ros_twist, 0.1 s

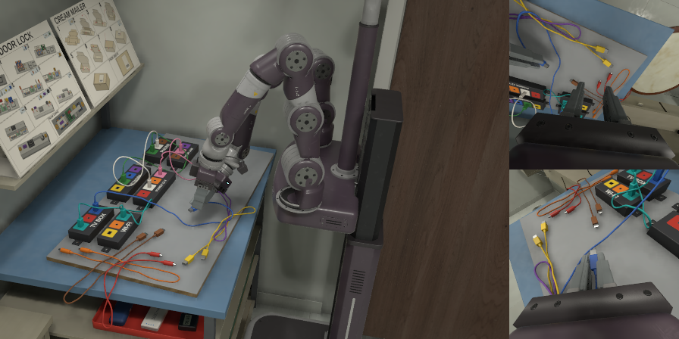R 386 91 68, 42 67 -62, 85 -53 0, 15. L 331 263 203, 23 2 -97, -10 100 0, 36. Base. Camera -19 1512 1074, 14 -85 -51, -98 -19 6

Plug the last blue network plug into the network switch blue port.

right_twist: {linear: {x: 0.039, y: -0.030, z: 0.104}, angular: {x: -0.33, y: 0.24, z: 0.44}}
right_gripper: {position: 0.010}
left_twist: {linear: {x: -0.006, y: -0.003, z: 0.003}, angular: {x: 0.00, y: 0.00, z: 0.00}}
left_gripper: {position: 0.036}
cmd_vel: {linear: {x: 0.000, y: 0.000}, angular: {z: 0.00}}
